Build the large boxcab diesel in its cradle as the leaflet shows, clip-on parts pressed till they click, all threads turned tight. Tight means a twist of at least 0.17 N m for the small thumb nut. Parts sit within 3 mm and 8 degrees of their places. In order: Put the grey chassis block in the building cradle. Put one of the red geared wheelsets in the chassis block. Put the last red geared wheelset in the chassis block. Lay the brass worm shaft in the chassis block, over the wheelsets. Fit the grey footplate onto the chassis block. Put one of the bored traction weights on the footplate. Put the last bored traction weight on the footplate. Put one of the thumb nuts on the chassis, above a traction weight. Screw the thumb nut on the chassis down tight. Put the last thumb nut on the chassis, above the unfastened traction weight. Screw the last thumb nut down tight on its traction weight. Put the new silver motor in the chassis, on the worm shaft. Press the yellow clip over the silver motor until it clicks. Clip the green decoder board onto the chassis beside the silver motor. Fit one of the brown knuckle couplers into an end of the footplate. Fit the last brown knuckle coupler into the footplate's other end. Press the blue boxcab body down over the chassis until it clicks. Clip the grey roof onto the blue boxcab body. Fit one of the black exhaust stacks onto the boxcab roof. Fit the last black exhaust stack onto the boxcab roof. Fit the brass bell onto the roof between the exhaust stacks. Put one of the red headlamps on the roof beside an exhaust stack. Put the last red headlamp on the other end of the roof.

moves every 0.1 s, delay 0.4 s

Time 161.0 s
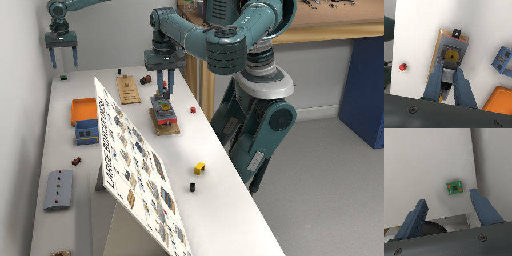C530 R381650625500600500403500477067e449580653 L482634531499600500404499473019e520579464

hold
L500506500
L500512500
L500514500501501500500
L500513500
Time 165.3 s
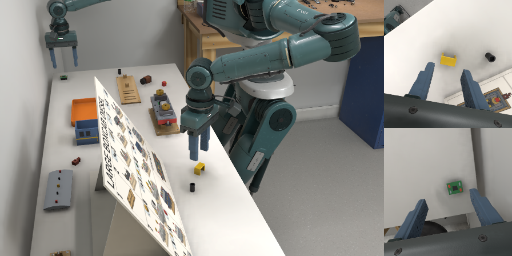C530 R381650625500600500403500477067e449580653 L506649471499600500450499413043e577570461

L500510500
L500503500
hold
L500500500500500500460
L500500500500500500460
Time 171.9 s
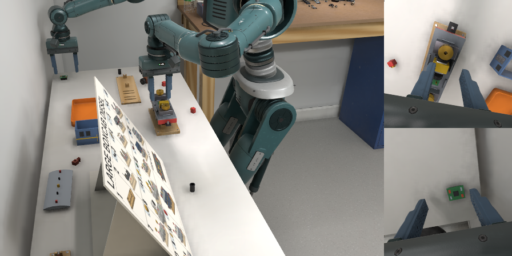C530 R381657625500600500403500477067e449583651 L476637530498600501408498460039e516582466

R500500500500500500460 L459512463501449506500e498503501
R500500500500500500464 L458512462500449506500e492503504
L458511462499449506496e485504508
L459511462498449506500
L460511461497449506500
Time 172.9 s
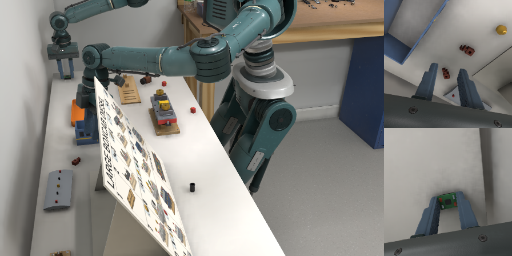C530 R381661625500600500403500477026e450587648 L432647488485598486571501430032e512586469

hold
hold
hold
R500487500
R502475498 L499500500500501500500
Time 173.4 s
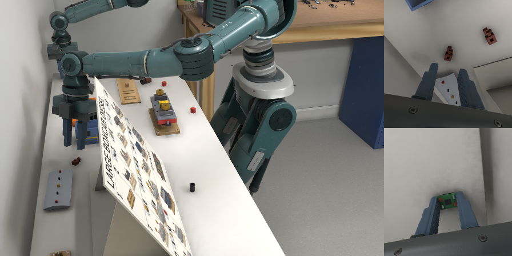C530 R381661625500600500403500477026e450587648 L424649480489597477591501460032e503588476

R513474489
R527480478e501476527
R536486471
R542490467
R543492465
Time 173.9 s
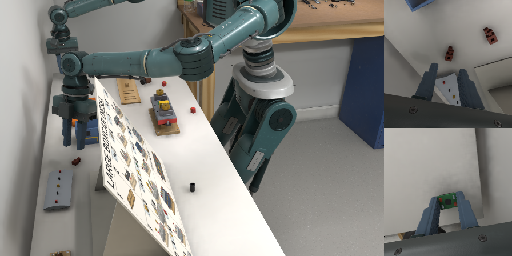C530 R382654624500600500403500477026e449583651 L424649480489597477591501459032e503588476

R543492464
R543492463e499490496 Le500501500
R543492463e498490490
R543492464e498492488
R543492465e498493486
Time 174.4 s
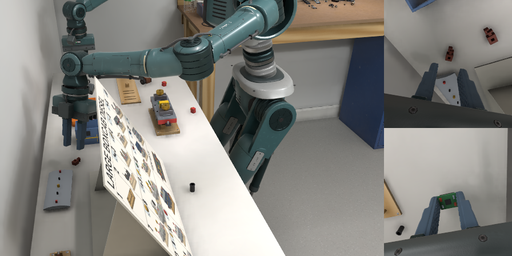C530 R403647607499600500403499477026e450574662 L424649480489597477591501459032e503588476

R543492464e498492482
R543493464
R542492464
R542492464
R543492464
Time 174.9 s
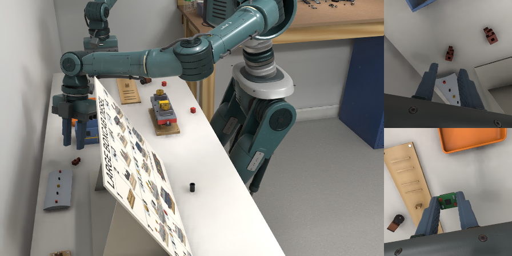C530 R427643587499600500403499477026e449569657 L424649480489597477591501459032e503588476

R542492464e503492464
R542492464
R542492465
R541493466
R538496468
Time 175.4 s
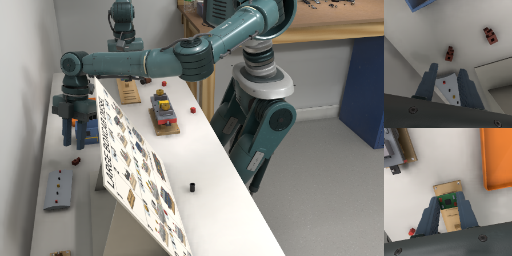C530 R451638567499600500403499477026e449566642 L424649480489597477591501459032e503588476

R531505474
R522513481
R511511490
hold
hold
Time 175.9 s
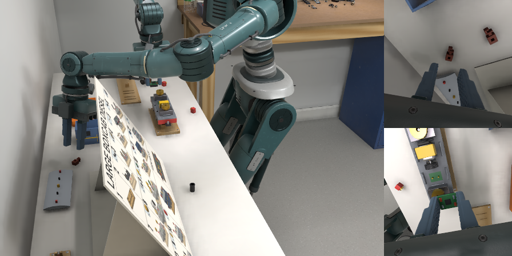C530 R473635548499600500403499477026e453564621 L424649480489597477591501459032e503588476

R500500501
hold
R500506500
R500511500e501503497
R500513500500501500500e501503497
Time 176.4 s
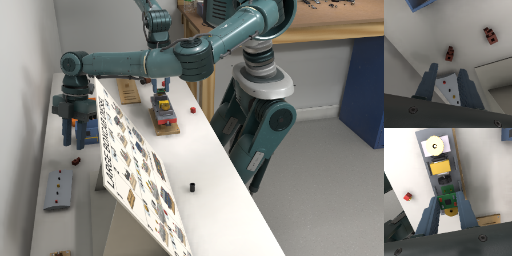C530 R477639544500600500403499477026e455567614 L424649480489597477591501459032e503588476

R500512500
R500511500
R500508500
R500506500
R500505500
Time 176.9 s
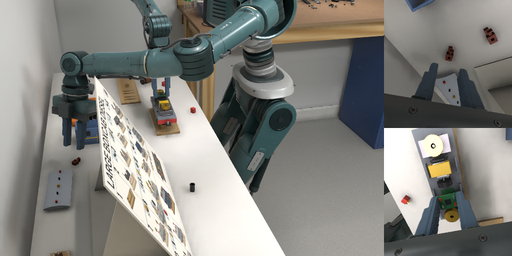C530 R477644544500600500403500478026e456568614 L424649480489597477591501459032e503588476

hold
hold
R500504500
R500508500
R500511500501500500500
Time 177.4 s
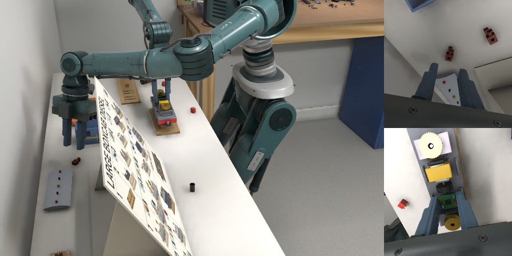C530 R477647544500600500403500478026e456571613 L424649480489597477591501459032e503588476

R500514500
R500515501
R500513501500500500500
R500506501
R500499500
R500498500 L500500500
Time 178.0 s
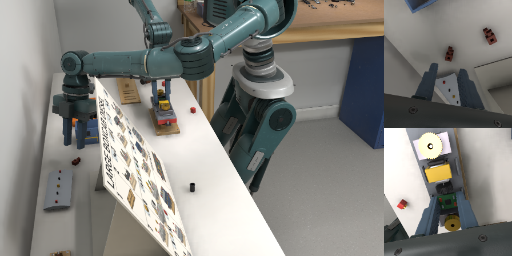C530 R477648544499600500403499478026e456571613 L424649481489597477591501459032e503588476

R500497500
hold
hold
R500498501500500500510
hold
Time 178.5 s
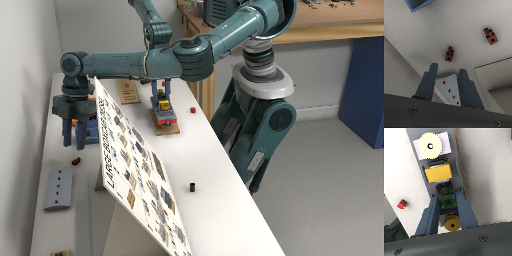C530 R477648544499600500403499478026e456571613 L424649480489597477591501459032e503588476

hold
hold
hold
hold
R499484500 L500514500
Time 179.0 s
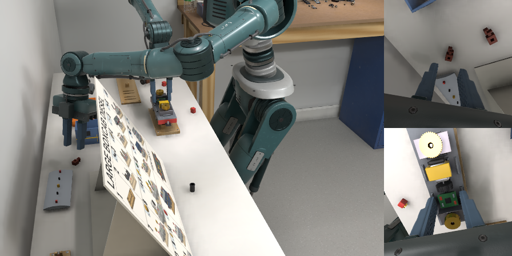C530 R477647545499600500403499478036e456571613 L424649481489597477591501459032e503588476

R497470504500504500503 L500527500
R485474516500519500500e493480521 L500527500
R473486529500533500506e489485534 L500519500500500500468
R466496537500542500500e488492541 L500510500
R464503540501546500504e490496543 L500503500
R463506541501547499500e493497542
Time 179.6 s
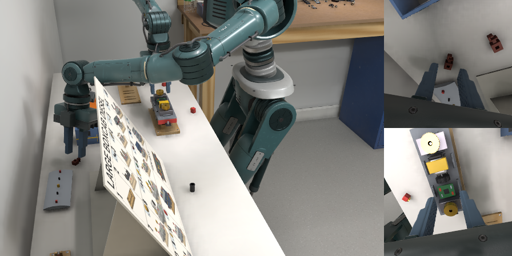C530 R476639546499600500401499484040e455567615 L424657480489597477591501459032e502590477

R462506541500547500504
R462506541500547500500 L500500500
R463507541501547500504
R462507541501547500500
R462506540500547500503e504499534
